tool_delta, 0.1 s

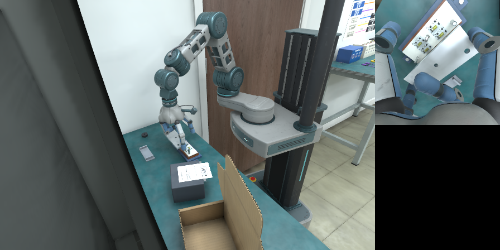R -102 518 748, 0 100 0, -87 0 -49, 46, tips 0 -89 158, 79 0 160, 0 -24 99, -76 0 161. Base. Camera 1405, -5 52 85, 100 9 0

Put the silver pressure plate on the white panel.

R502491500500500500499t500500500i486500502m500500500r514500502 B500500500
